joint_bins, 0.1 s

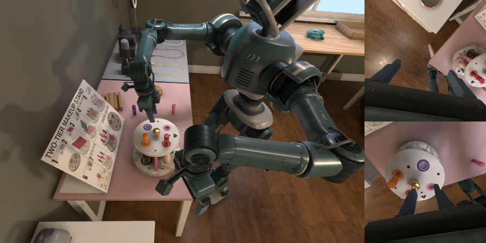R joints 93 18 -93 80 -76 88 94, 476 -28 243, -17 10 -98, -53 -85 0, 40. L joints 107 53 -99 82 -81 96 -151, 514 338 324, 0 0 -100, 0 -100 0, 110. Torso joints 444. Base. Camera 664 507 836, -35 -57 -74, -89 45 8

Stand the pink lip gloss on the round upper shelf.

127 140 125 150 121 125 126 92 128 128 128 128 128 128 128 255 128 128 128 128
